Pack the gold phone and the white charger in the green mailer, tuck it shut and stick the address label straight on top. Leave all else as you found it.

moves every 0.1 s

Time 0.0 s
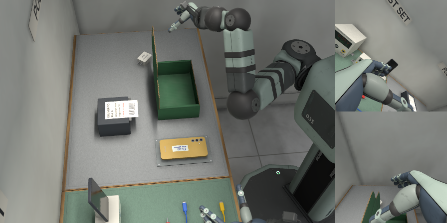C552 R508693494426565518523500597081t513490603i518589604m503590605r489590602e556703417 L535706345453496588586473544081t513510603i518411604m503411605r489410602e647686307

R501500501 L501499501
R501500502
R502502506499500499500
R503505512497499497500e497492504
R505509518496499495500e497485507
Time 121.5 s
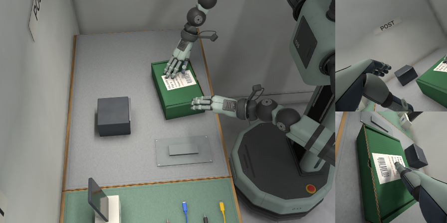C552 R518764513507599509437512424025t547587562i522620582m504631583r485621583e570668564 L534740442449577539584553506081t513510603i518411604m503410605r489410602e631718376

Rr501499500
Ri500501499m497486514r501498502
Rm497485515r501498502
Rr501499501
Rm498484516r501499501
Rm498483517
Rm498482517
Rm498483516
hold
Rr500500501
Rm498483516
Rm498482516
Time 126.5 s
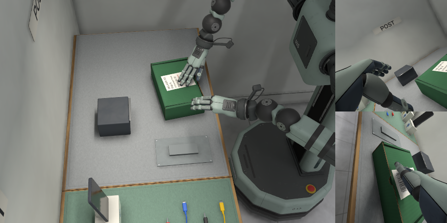C552 R532765504507599510436512424027t547587562i522621581m504633580r485623581e572664559 L534740442449577539584553506081t513510603i518411604m503410605r489410602e631718376

R502505503i500499502m499492507r500496504
R501496502m499492507r500497503
R501488501i500499501
R503485502m499493507
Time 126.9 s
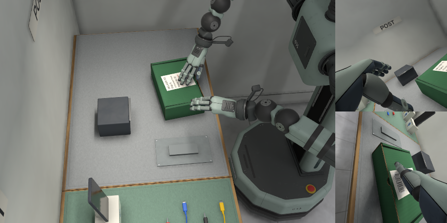C552 R531762504510599512437516424023t547587562i522619583m503626586r485620583e574663559 L534741442449577539585553506081t513510603i518411604m503410605r489410602e631718376

R508487503m500499500r500501499
R517494505i500499500m501502500
R520502506i500499500m501503499
R514508505i500503496
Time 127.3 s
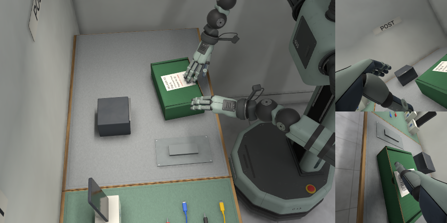C552 R538761506511598513437518424022t547587562i522616587m504628586r485621582e577659560 L534740442449577539584553506081t513510603i518411604m503410605r489410602e631718376

R508513504m500501500
R506518505
R506517506
R505514506i501502497
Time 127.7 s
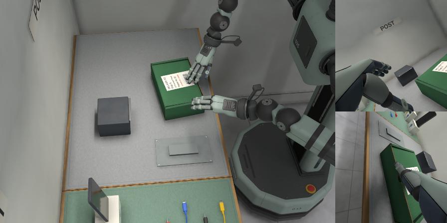C552 R539765507509599511436514424027t547587562i522620582m503634580r485623580e575661561 L535740442449577539584553506081t513510603i518411604m503410605r489410602e631718376

Ri501498502m500495506r500499501
Ri501500499m501494507
Ri501500499m501493508r500497503
Ri501500499m501494507
Ri501500499
Ri501500499m500493508
Ri501499499m500492509
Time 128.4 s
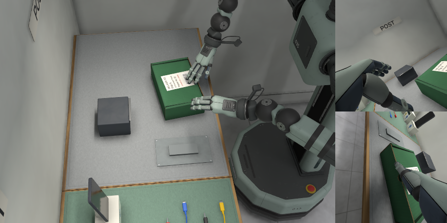C552 R539765507508599510436512424027t547587562i522621581m504633579r485623579e575662562 L534740442449577539584553506081t513510603i518411604m503410605r489410602e631718376

Ri501497501m500492510
R503507503i501499498m501491511r500497504
R502501502m501490512
R501492501i501500499
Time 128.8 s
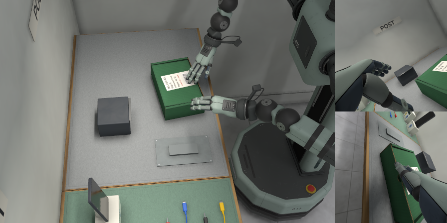C552 R539765507509599511436514424026t547587562i523620579m504632581r485622581e575661562 L534741442449577539585553506081t513510603i518411604m503410605r489410602e631718376

R500482503i501502499m501490512r500496505
R499473508i500502499m500490511r500499502
R496466517501499499500i499501501m500495505r500501499
R493464529i499499503m499504497
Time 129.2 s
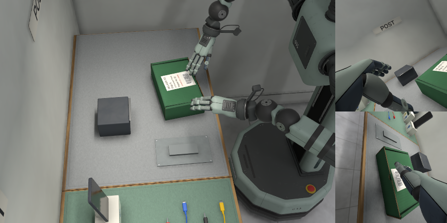C552 R538753511511599513437517424022t547587562i523623578m504622593r485620584e581656565 L534740442449577539584553506081t513510603i518411604m503410605r489410602e631718376

R490468539500498500500m499506494r500502498
R487473545500497500500m500505494r500502497
R487480547i500499501m500500499
R488484547501498500500m500499500
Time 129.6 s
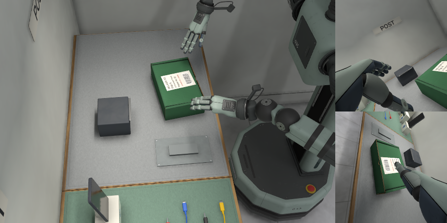C552 R532743530510599513439517422023t547587562i522621582m504625590r485620584e590654578 L534740442449577539585553506081t513510603i518411604m503410605r489410602e631718376

R490488543501498500500m500503496
R491491539500498500500e506506520
R492494533500498500500
R494496526
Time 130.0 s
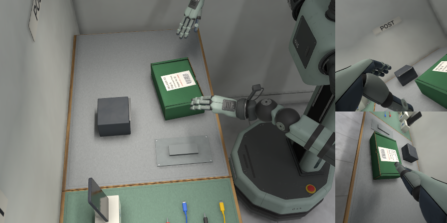C552 R528739545510599514442517420023t547587562i523621581m504626589r485620585e594655587 L534740442449577539585553506081t513510603i518411604m503410605r489410602e631718376

R497498516
R499499507m500499500
Rm500503496
hold
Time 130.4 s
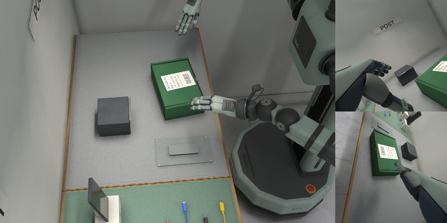C552 R528739548510599514442517420023t547587562i523621581m504625590r485620585e594656588 L534741442449577539585553506081t513510603i518411604m503410605r489410602e631718376

hold
Rm500503496
hold
Rm500499500
Rm500503497
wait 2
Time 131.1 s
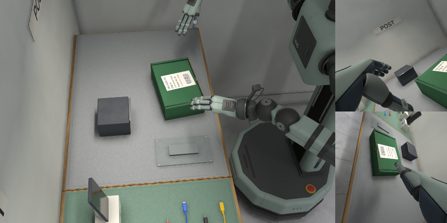C552 R528739548510598514442517421024t547587562i523621581m504628587r485620585e594656588 L534741442449577539585553506081t513510603i518411604m503410605r489410602e631718376

Rm500500499
Rm500500499
Rm500500499
Rm500499500
